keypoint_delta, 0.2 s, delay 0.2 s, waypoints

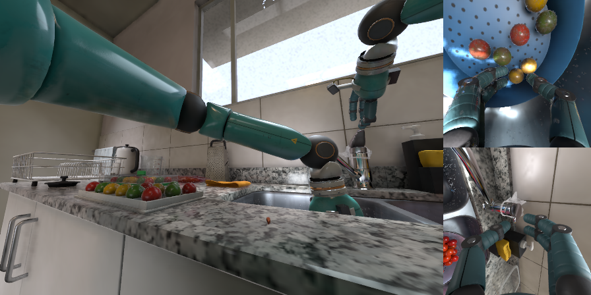R 401 -146 409, 40 57 72, 28 -82 49, 21, tips 0 -20 145, 12 19 147, -12 19 147. L 243 191 308, 17 99 -3, 97 -17 -17, 31, tips 0 25 146, 12 -23 146, -12 -24 147. Base. Head 29 -9. Camera 227, 0 -15 99, 100 0 0

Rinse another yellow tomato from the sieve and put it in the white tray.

R501500501501496501498503497t500500500i500500500m500500500 L499508500487502502509498498t500494500i500505500m500506499 B500500500
